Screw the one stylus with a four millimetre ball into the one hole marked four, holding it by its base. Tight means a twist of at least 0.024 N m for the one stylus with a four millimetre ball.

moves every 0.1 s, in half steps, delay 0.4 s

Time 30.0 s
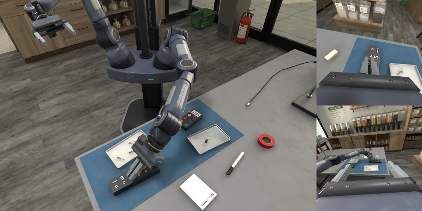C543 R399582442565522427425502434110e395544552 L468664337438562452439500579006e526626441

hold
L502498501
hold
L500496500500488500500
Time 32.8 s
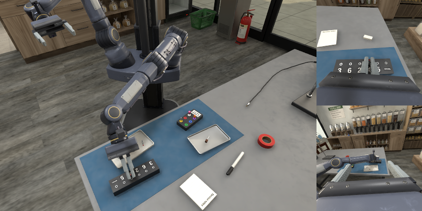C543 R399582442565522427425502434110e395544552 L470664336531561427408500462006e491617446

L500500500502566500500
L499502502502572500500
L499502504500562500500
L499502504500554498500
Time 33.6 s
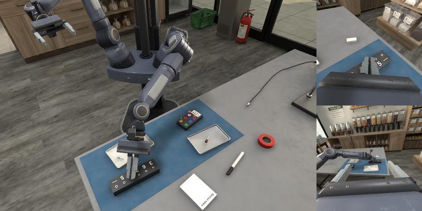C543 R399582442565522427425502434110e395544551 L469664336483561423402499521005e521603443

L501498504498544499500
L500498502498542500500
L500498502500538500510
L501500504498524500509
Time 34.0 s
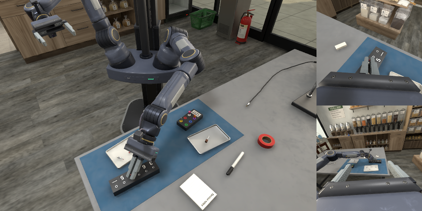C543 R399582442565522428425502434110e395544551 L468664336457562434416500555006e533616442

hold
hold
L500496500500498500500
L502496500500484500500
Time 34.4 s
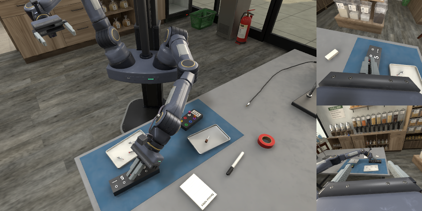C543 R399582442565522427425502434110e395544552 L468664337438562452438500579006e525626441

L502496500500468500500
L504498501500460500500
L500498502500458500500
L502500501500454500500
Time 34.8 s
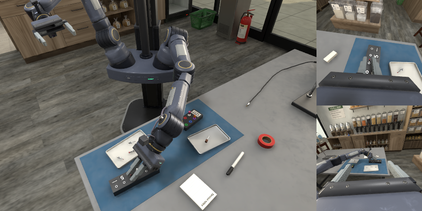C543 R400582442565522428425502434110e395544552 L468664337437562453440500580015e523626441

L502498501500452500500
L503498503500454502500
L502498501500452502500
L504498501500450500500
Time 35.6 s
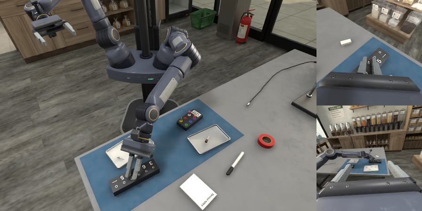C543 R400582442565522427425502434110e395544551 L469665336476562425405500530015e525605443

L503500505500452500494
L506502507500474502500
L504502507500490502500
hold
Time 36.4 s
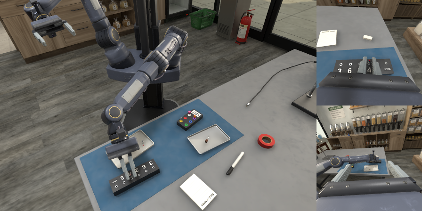C543 R399582442565522427425502434110e395544551 L470664336530561427408500462015e493616446

L502498501500502500500
L502498500500518500497
L500498500500534500500
L500500500500552500500
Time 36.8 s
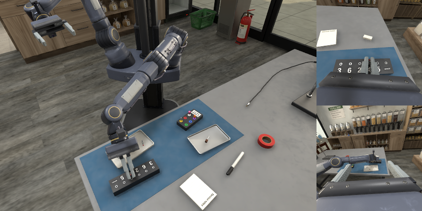C543 R399582442565522427425502434110e395544551 L470664336530561427408500462005e492616446

L500500500502570500500
L499500502502570500500
L499500502500560500500
L499500504500552498500
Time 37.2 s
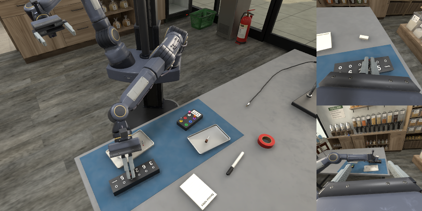C543 R399582442565522428425502433110e395544551 L469664336516561423402500479005e500609444

L499500504500550498500
L499500502500548500500
L499498502500546500500
L499498502498546499500
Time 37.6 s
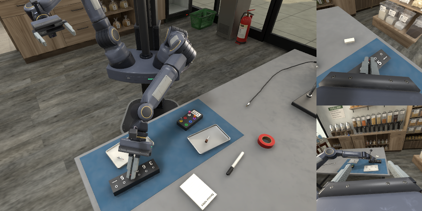C543 R399582442565522428425502434110e395544551 L469664336478562424404500527005e521604443

L500498502498542500500
L500498502498540500500
L500498502498536500500
L501500504498520500500
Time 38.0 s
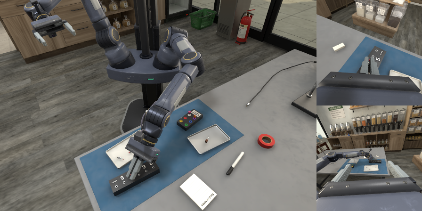C543 R400582442565522428425502434110e395544551 L468664337453562437420500560005e533617442

L501500504498506500500
hold
hold
L502500501501500498510
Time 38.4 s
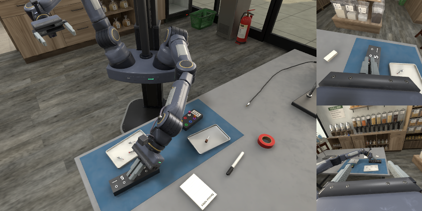C543 R399582442565522427425502434110e395544552 L468664337437561453440499580005e525626441

hold
hold
L501498504
L500496502498496500500
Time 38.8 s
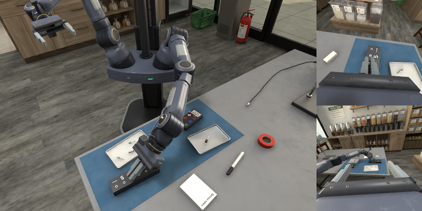C543 R400582442565522428425502434110e395544551 L468664337436561453441500581005e524627441

L502496500498480500500
L502496501500466500500
L503496503500460500500
L500498502500458500500
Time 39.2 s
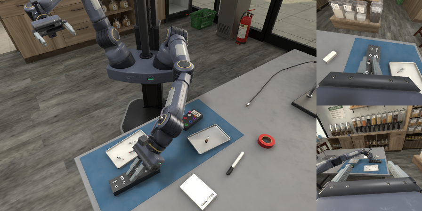C543 R399582442565522427425502434110e395544551 L468665337437562453441500580015e523626441

L500500502500454502500
L502498501500452502500
L504498501500452500500
L504498501500452500500
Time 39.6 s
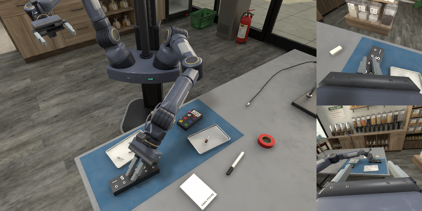C543 R400582442565522427425502434110e395544551 L468664337451562439422501563015e533622442

L504498501500450502500
L504498501500442502500
L506498500500428500500
L504496501500428500500
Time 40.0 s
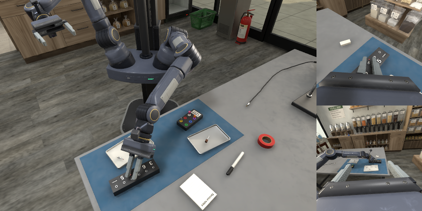C543 R399582442565522427425502434110e395544551 L469665336475562425405501532015e527607442

L503498503500442500500
L506500507500458500494
L504502507500478502500
L503500505500492500494
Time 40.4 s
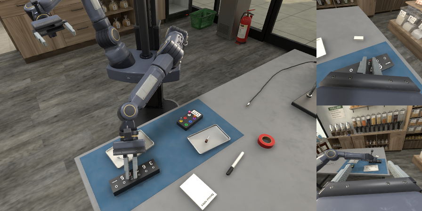C543 R399582442565522427425502434110e395544551 L469664336511561422401500487015e509604444

hold
L501502504500500500497
hold
L503500503500500502497
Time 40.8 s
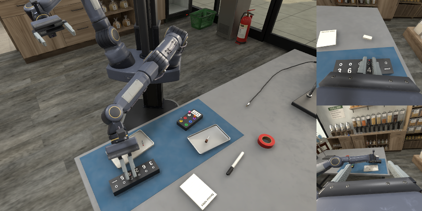C543 R399582442565522427425502434110e395544551 L470664336530561427407500462009e493615446

hold
L502498501500506500500
L502498500500522500500
L500500500500536500500
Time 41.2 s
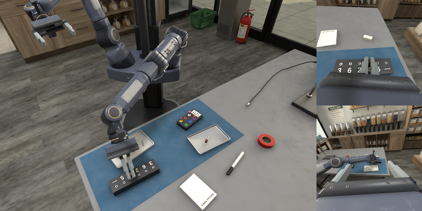C543 R399582442565522427425502434110e395544552 L470664336530561427408500462006e492616446

L500500500500556500500
L500502500502570500500
L499502502502570500500
L499502502500558498500
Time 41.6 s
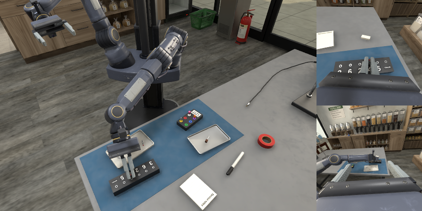C543 R399582442565522428425502433110e395544551 L470664336522561424404500473006e497612445

L499502504500550498500
L499500504500548498500
L499500502500548500500
L499500502500546500500
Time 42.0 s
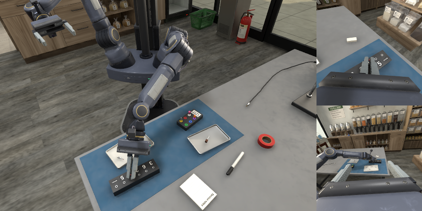C543 R399582442565522427425502434110e395544551 L469664336484562423402499520006e518603443

L499498502500546500500
L500498502498542500500
L500498502498540500500
L501498504498534500510
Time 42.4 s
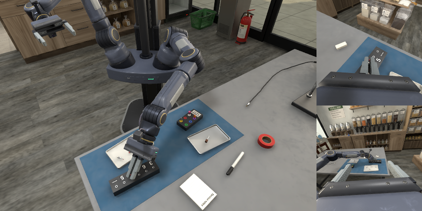C543 R399582442565522428425502433110e395544551 L468664336458562434416500554006e532613442

L501500504498516500509
L501500504498504499500
hold
L502496500500492500500
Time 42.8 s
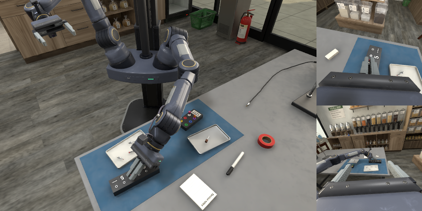C543 R399582442565522427425502434110e395544552 L468664337439562451437499578006e529626441

L501496498500478500500
L504496499500466500500
L502498501500458500500
L500500502500454500500
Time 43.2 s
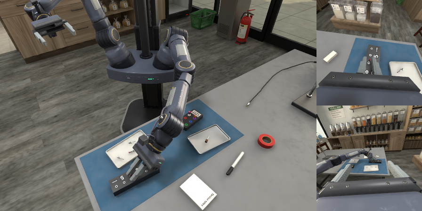C543 R400582442565522428425502433110e395544552 L468665337437562453440500580015e524627441

L500500502500454500500
L502498501500454502500
L502498501500452502500
L505498503500450500500
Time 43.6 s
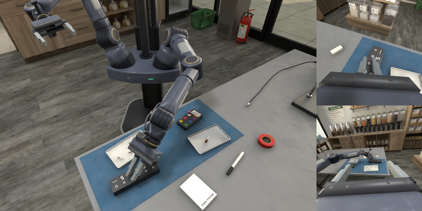C543 R400582442565522427425502434110e395544551 L468664336452562438421501561015e533622442

L506496500500448500500
L506498500500438502500
L506498500500426502500
L503496503500430500500
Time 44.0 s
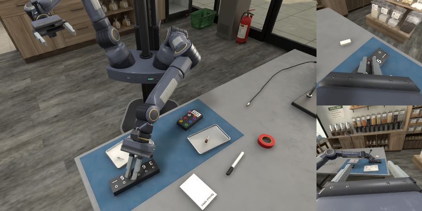C543 R399582442565522427425502434110e395544551 L469665336476562425405500531015e527607442

L503498503500446500500
L505502505500462500494
L504502507500482500500
L501500506500494500500
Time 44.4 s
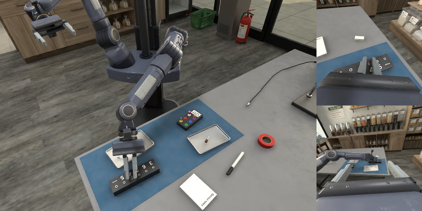C543 R399582442565522427425502434110e395544551 L469664336512561422401500484015e508605444

hold
L503500503500500500497
hold
hold
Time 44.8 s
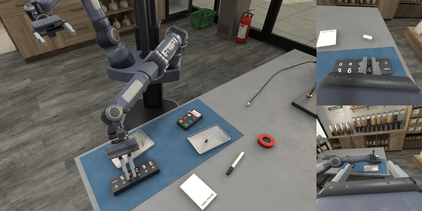C543 R399582442565522427425502434110e395544551 L470664336530561427407500462007e492616446

L503500503
L502500501500508500497
L500500500500524500500
L500500500500540500500
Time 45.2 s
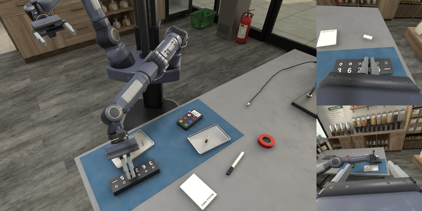C543 R399582442565522427425502434110e395544552 L470664336530561427408500462006e492616446

L500500500500560500500
L499502502502572500500
L499502502502568500500
L499502504500556498500
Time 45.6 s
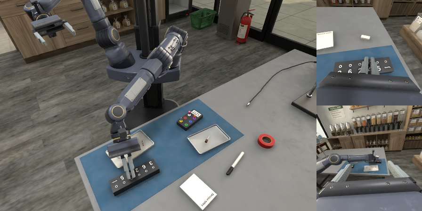C543 R399582442565522428425502433110e395544551 L470664336521561424404500474006e497611445

L499502504500550498500
L499500504500546498500
L499500502500546500500
L499500502500546500500
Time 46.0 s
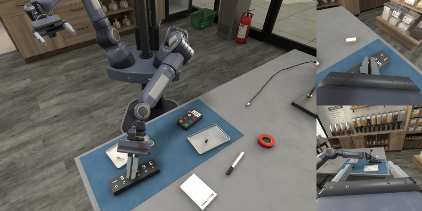C543 R399582442565522427425502434110e395544551 L469664336482562423403499523006e519603443

L499498502500546500500
L500498502498544499500
L500498502498540499500
L501500504498528500500
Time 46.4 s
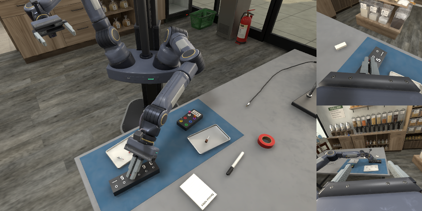C543 R399582442565522428425502433110e395544551 L468664336457562434416500555006e532614442

L501500504498514500500
hold
hold
hold
